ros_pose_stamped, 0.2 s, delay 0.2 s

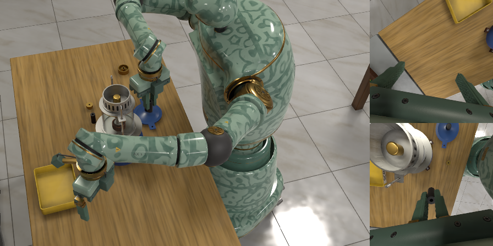R 400 129 284, 0 -1 -100, -93 -38 0, 14. L 606 419 288, -1 -1 -100, -66 -75 2, 110. Base. Camera 637 1118 1361, -22 -62 -75, -96 28 5
right_pose: {position: {x: 0.3999, y: 0.1289, z: 0.2841}, orientation: {x: 0.831, y: -0.557, z: 0.004, w: 0.003}}
right_gripper: {position: 0.0143}
left_pose: {position: {x: 0.6064, y: 0.4193, z: 0.2883}, orientation: {x: 0.936, y: -0.352, z: -0.002, w: 0.008}}
left_gripper: {position: 0.1100}
base: {forward: 0.0000, left: 0.0000, turn_left: 0.000}

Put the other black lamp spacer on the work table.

right_pose: {position: {x: 0.3645, y: 0.1323, z: 0.1890}, orientation: {x: 0.830, y: -0.557, z: 0.001, w: 0.004}}
right_gripper: {position: 0.0003}
left_pose: {position: {x: 0.6064, y: 0.4193, z: 0.2886}, orientation: {x: 0.936, y: -0.352, z: -0.002, w: 0.008}}
base: {forward: 0.0002, left: 0.0002, turn_left: 0.000}
